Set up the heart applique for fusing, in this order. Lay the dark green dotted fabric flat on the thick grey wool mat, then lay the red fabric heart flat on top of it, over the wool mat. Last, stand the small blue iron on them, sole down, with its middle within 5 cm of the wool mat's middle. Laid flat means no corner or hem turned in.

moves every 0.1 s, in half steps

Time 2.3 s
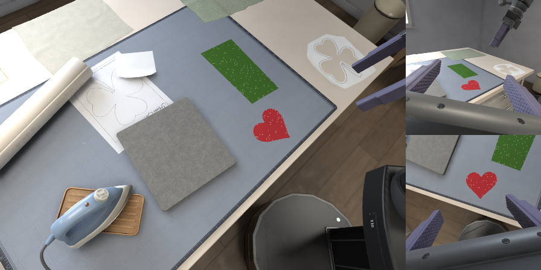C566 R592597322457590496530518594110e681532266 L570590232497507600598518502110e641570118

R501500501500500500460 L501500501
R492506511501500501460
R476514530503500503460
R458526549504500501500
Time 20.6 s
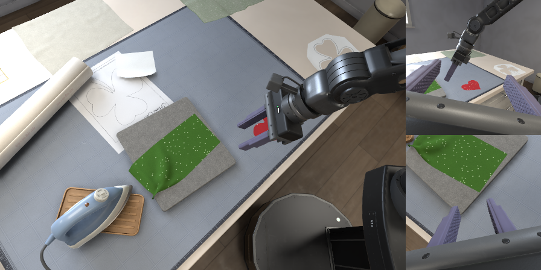C566 R539635309455589499504503600047e639527303 L569590232497507600598517502110e640570118

R539496526503520497500e521488456
R541498526503520497500e519490454
R556498535501528496500e523490436
R573498546501538496500e524492412
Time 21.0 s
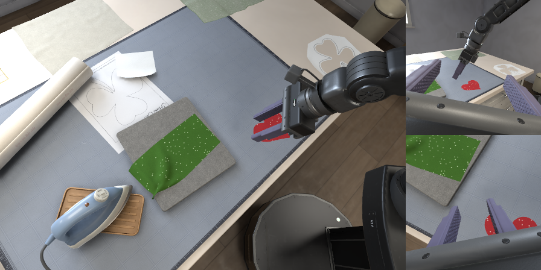C566 R550635316458590508523502597047e644525293 L569590232497507600598517502110e640570118

R571496547501542496500e516500398
R561498540501542496500e497508397
R556510535501534496500e489512420
R554522533501522496500e487510451
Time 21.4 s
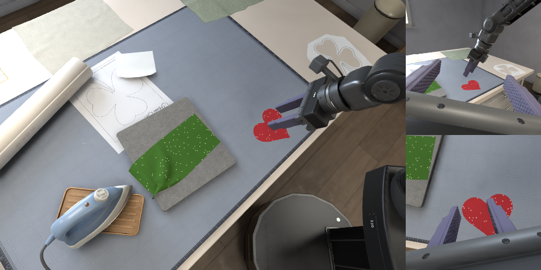C566 R563636324464591520549500587047e645526273 L570590232497507600598517502110e640570118

R540530525500512497500e484508479
R520532514e480504497
R509524506
hold
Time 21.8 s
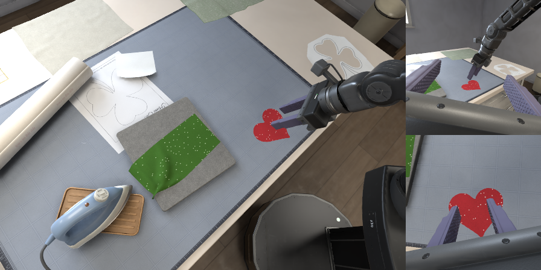C566 R567642326465591521552500586047e642527271 L569590232497507600598517502110e641570118

hold
hold
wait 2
R500500503
hold
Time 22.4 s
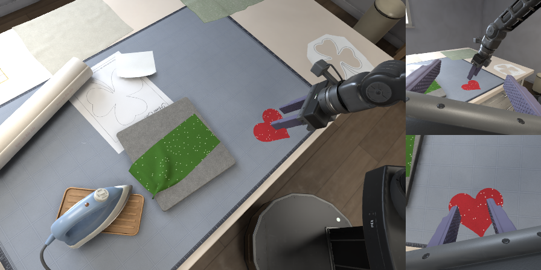C566 R567642326465591521552500586047e642527271 L570590232497507600598517502110e641570118

hold
R503500503
hold
R501500501
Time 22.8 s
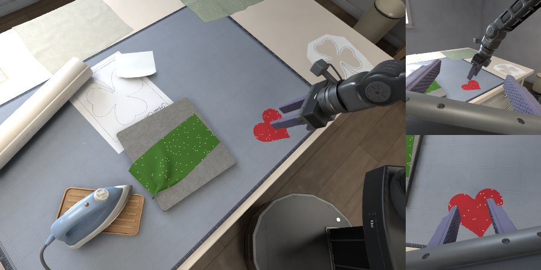C566 R567642327465591521552500586047e642527272 L570590232497507600598517502110e641570118

R496516504501500501500
R490536507e466502520
R492546509e459504527
R494548509501502501500e464504537
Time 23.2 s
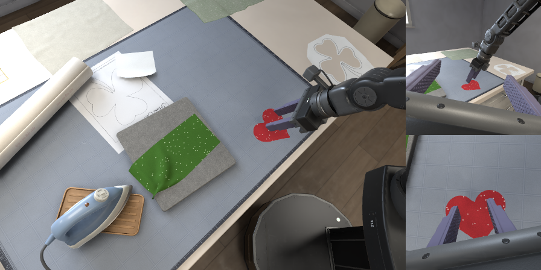C566 R565649328465591522552500586047e636527276 L569590232497507600598517502110e641570118

R500540503e475502537
R506526500e488500530
R506512500e497500517
Re500500506
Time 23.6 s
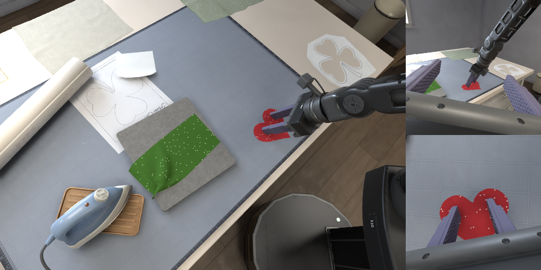C566 R565655328464591523552500585047e632527282 L570590232497507600598518502110e641570118

hold
hold
R503504500500500500490
R503504500500500500490
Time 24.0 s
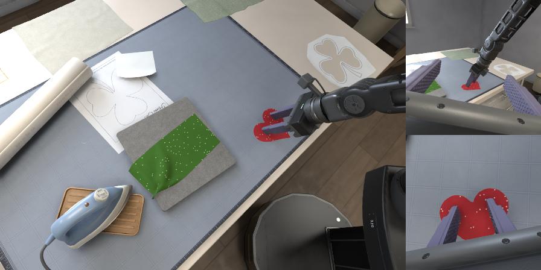C566 R565655328464590522553500585047e633527282 L570590232497507600598518502110e641570118

R503504500500498500490
hold
hold
R503506500500500497490
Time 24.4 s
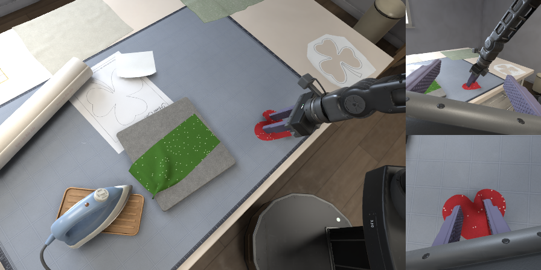C566 R565655328463590522552500585034e633527283 L570590232497507600598518502110e641570118

R503506500499500499490
R504504501500500500490
R504504501500500500490
R504506501499500499490
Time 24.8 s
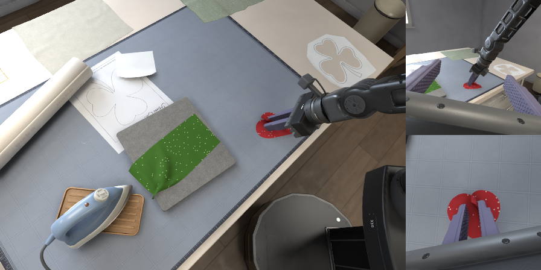C566 R565655328463590522552500585015e633527283 L570590232497507600598518502110e641570118

R504506501499500499491
R503504500501500499494
R503504500501500499495
hold
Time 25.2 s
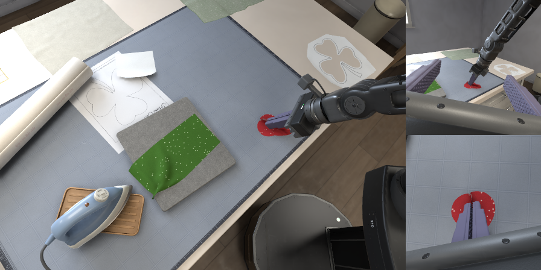C566 R565655328464590523552499585002e633527282 L570590232497507600598517502110e641570118

R501506501499500499495
hold
hold
hold
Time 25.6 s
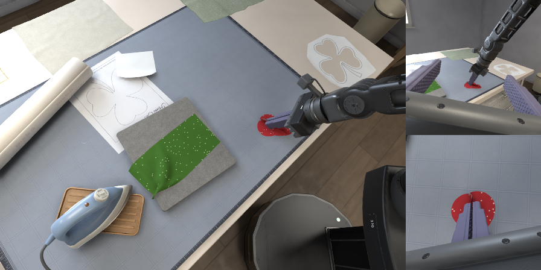C566 R565655328464591523552499585002e632527282 L570590232497507600598518502110e641570118

hold
hold
hold
hold
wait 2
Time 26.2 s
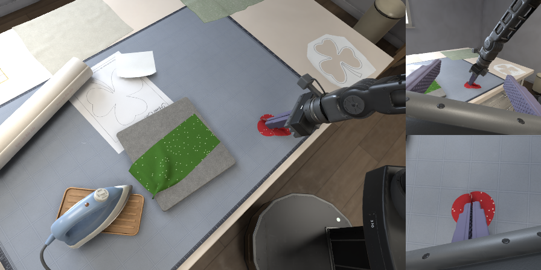C566 R565655328464591523552499585002e632527282 L570590232497507600598518502110e641570118

hold
hold
hold
R501482501
R499458501
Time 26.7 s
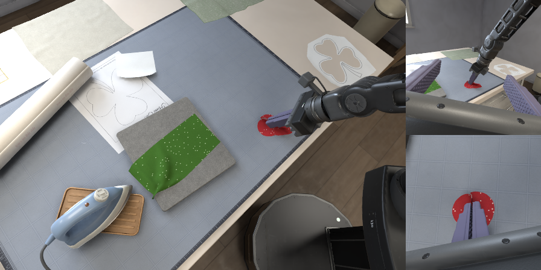C566 R565652328464591522552499585002e633527280 L569590232497507600598517502110e641570118

R497432500499500501500e529502433
R497420497e532506427
R481430490499494501500
R463450486499486501500
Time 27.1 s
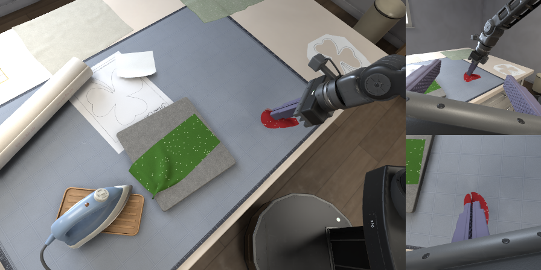C566 R561637326463591520549501587002e640528267 L570590232497507600598518502110e640570118

R456470485500476503500
R455486484500468506500
R447496479499466507500
R440498478499466507500
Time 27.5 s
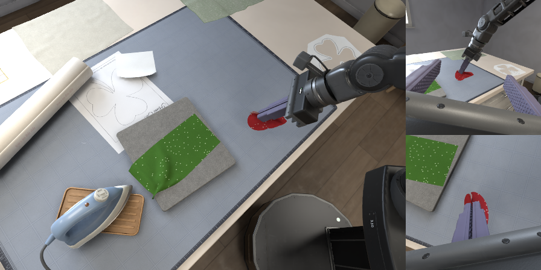C566 R550634322456589511528502596002e639526276 L570590232497507600598518502110e641570118

R437500475500466506500
R436498474500466506500
R436498474499466507500
R436496474499464507500
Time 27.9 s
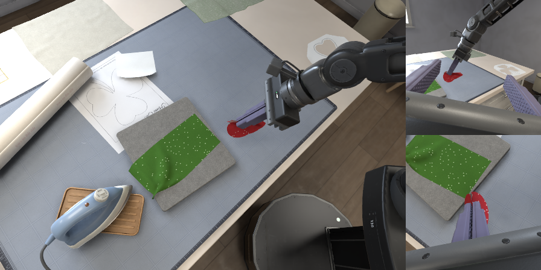C566 R535634316452588498502503600002e634527288 L569590232497507600598517502110e641570118

R437496475499464507500
R439498474499466507500
R439500474499466507500
R437500473497466506500
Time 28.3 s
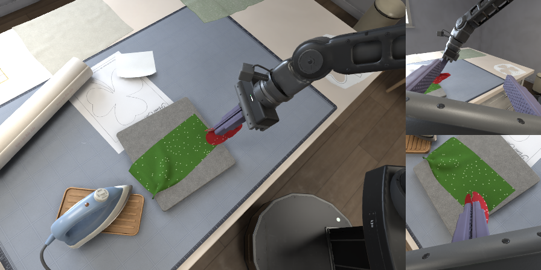C566 R521634310450585485475503597002e624531295 L569590232497507600598517502110e641570118

R437498473497466506500
R440498473499466507500
R443500472499466507500
R446502475499466507500
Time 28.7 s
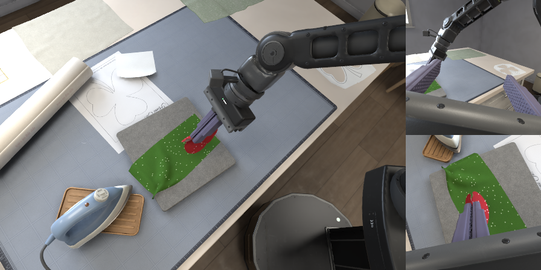C566 R507634304453583472451502587002e612538297 L569590232497507600598517502110e641570118

R457504481499466507500
R469508483499468504500
R469526486500480503500
R466546486500492503500
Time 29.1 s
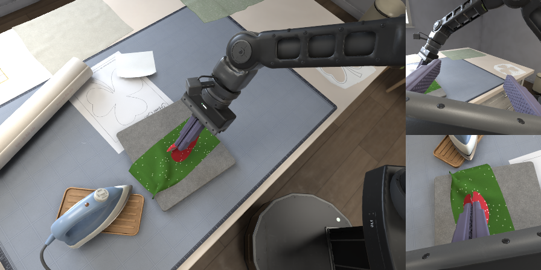C566 R499638301457582463435501576002e602546299 L570590232497507600598517502110e641570118

R479558490499498501500
R494558497
R501546501
R504532501
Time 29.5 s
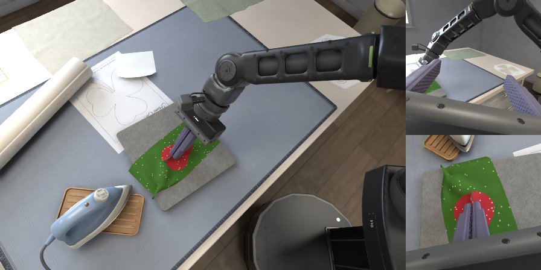C566 R497650300457582462435501576002e596553300 L569590232497507600598517502110e641570118

R504516501
hold
hold
hold
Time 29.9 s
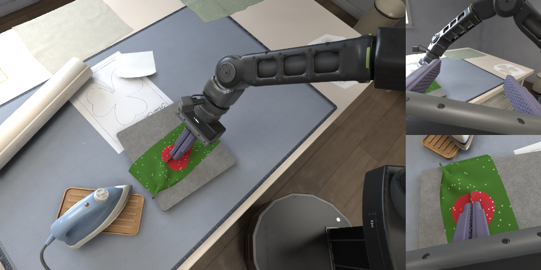C566 R497651300456581462435501576002e596553301 L570590232497507600598518502110e641570118

R503504500501500499540
R503504500501500499540
R504504501500500500540
R504504501500500500540
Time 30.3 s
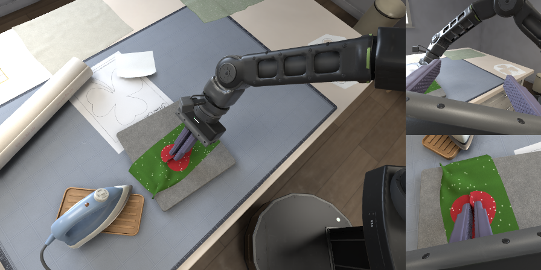C566 R497651300456581462435500576011e596553301 L570590232497507600598517502110e641570118

R503504503500500500540
R501504501500500500533
hold
hold
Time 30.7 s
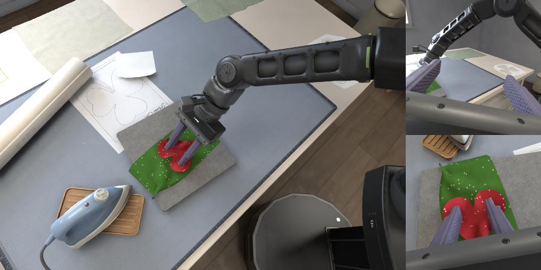C566 R497651300456581462435500576047e596553301 L570590232497507600598517502110e641570118

R506504500
hold
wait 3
R503478500
R503454500
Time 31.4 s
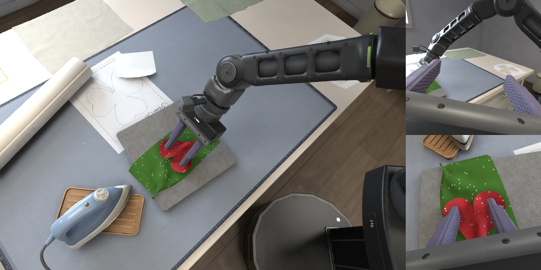C566 R497649300456581462435500576049e596552301 L569590232497507600598517502110e641570118

R499428499497504503500
R496420496494506506500
R494432494493508507500
R496452496494506506500
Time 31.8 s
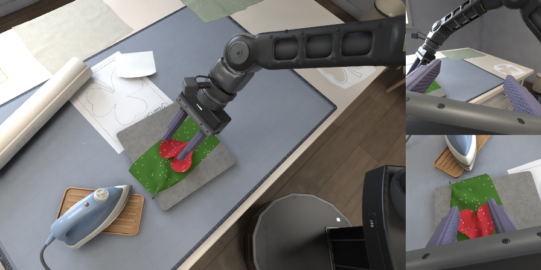C566 R496634299452578461438501578049e602546300 L570590232497507600598517502110e641570118

R497474500
hold
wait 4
R503498500
hold
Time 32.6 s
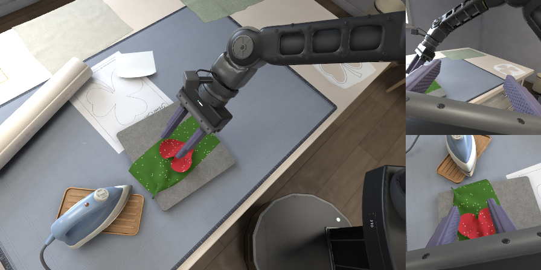C566 R495631299450577461439501579049e603545300 L569590232497507600598517502110e641570118

hold
R486492486497504506500
R466488467494506509500
R448484450493508513500
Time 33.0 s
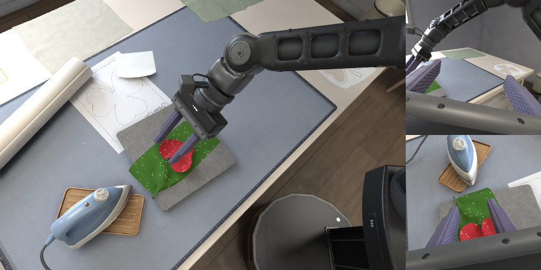C566 R490629294446574460441500581049e602546300 L570590232497507600598517502110e641570118

R434478439492510517500
R428474433490510519500
R427476432489510517500
R427476432489512517500
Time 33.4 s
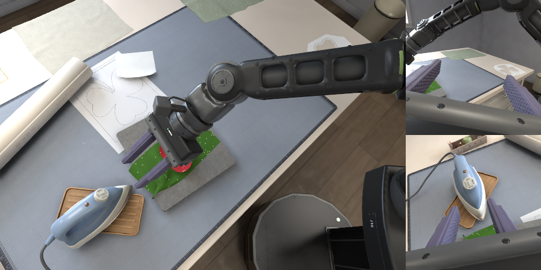C566 R474625279434564460448500585049e597550295 L569590232497507600598517502110e641570118

R428474433490512519500
R431474436490510519500
R437476441490510516500
R450482457493508513500
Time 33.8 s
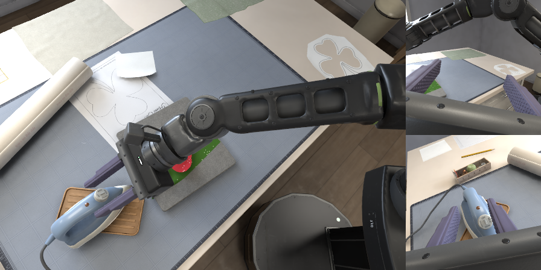C566 R459620265425553461454500589049e591557290 L569590232497507600598517502110e641570118

R467486471494506511500
R484490487
R497496497
hold
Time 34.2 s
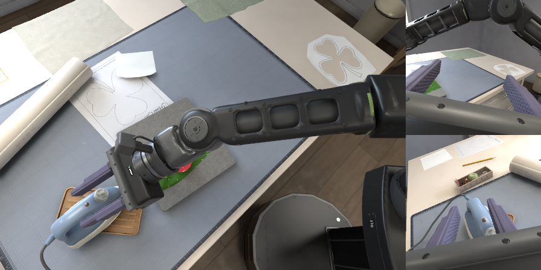C566 R455619262422550462456500590049e590559288 L570590232497507600598517502110e641570118

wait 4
R503496503
hold
hold
hold
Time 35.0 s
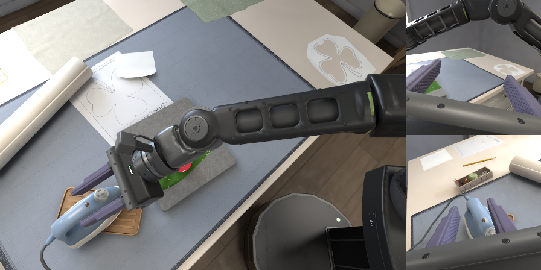C566 R455619262422549462456500590049e590559288 L569590232497507600598517502110e641570118

R486514497500494500523
R472528492500488500500
R466540489500488500500
R467540488500488500500
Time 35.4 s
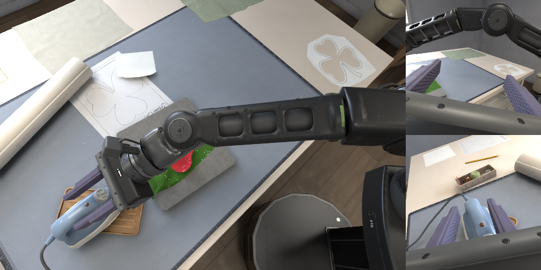C566 R450624261425550457450500587049e584570288 L569590232497507600598517502110e641570118

R477538489
R487536493
R491530494
R493526496
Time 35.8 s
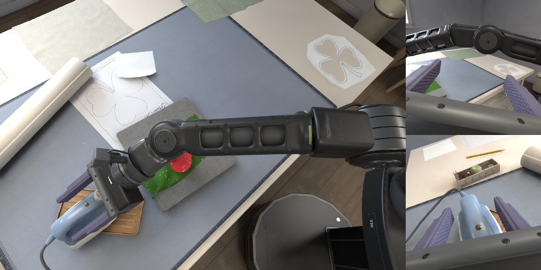C566 R446633258427550454447500585072e579583287 L570590232497507600598517502110e641570118

R497514497
hold
hold
R503498503500500500460
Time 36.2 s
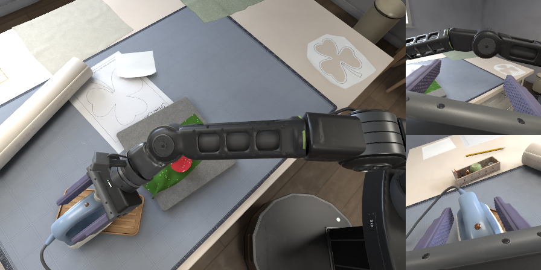C566 R445635258426550454447500585072e579586287 L570590232497507600598517502110e641570118

R503498503500500500460
R503498503500500500460
hold
hold
hold
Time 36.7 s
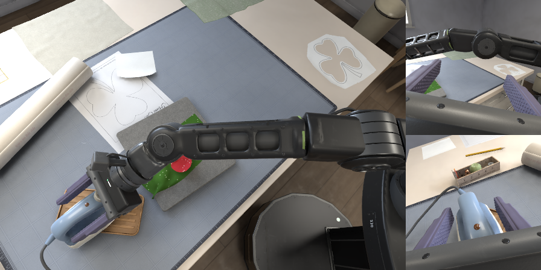C566 R445635258426550454447500585072e579586287 L569590232497507600598517502110e641570118

hold
R504498501500500500460
R504498501500500500460
R503498500499500501460
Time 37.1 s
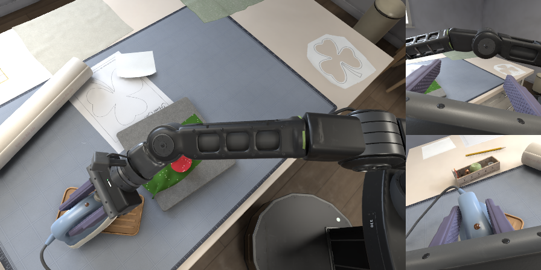C566 R445635258426550454447500585040e579586287 L569590232497507600598517502110e641570118

R503498500499500501460
R503498503500500500463
R503498503
hold
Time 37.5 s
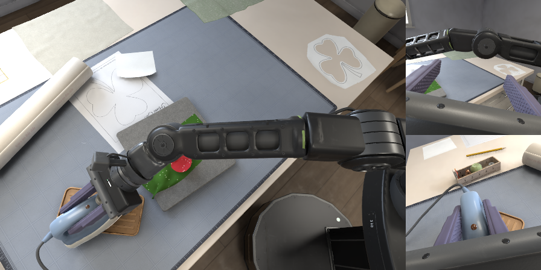C566 R445635258427550454447500585034e579586287 L569590232497507600598517502110e641570118

hold
hold
hold
hold
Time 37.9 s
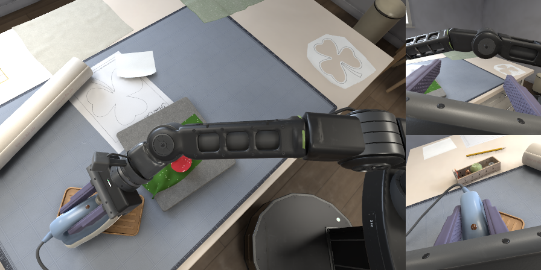C566 R445635258427550454447500585034e579586287 L569590232497507600598517502110e641570118

hold
R509476503
R514454505
R524438510
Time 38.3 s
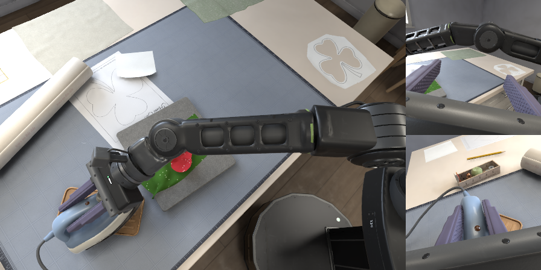C566 R447629259426550454447500585032e580581287 L569590232497507600598517502110e641570118

R534440519e524428501
R550456538499498499500e533422518
R566476553499494499500
R573490563500492500500
